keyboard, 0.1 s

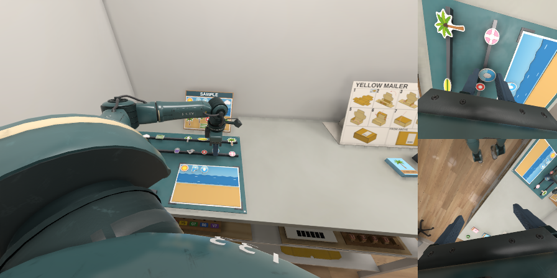R 328 43 124, 0 100 0, -71 0 71, 110. L 31 498 484, 1 100 1, -9 1 -100, 37. Base. Head 45 42. Camera 548, 0 67 74, 100 0 0

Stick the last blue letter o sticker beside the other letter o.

L> a2 f4 s18 x2
